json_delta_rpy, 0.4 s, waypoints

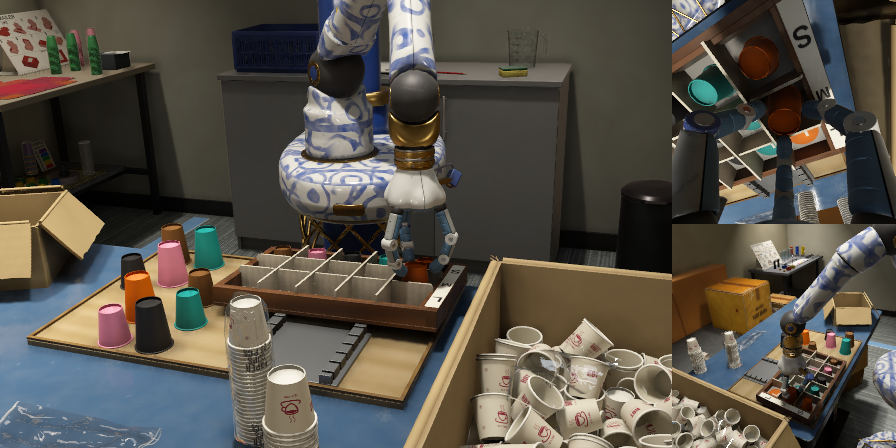R 492 174 85, 7 0 -100, 93 36 6, 43, tips 0 -30 146, 25 15 147, -25 15 146. Base. Camera 1575 227 546, -93 -15 -34, -14 99 -4

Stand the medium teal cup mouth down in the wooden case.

{"arm": {"position": {"x": 10.1, "y": -55.4, "z": 30.1}, "rotation": {"roll": -0.4, "pitch": 0.2, "yaw": 5.0}, "grip": 0.38, "thumb": {"thumb_x": 0.0, "thumb_y": -5.3, "thumb_z": 0.0}, "index": {"index_x": 5.1, "index_y": 2.9, "index_z": 0.0}, "middle": {"middle_x": -5.1, "middle_y": 2.9, "middle_z": 0.0}}, "base": {"forward": 0.0, "left": -0.1, "turn_left": 0.0}}
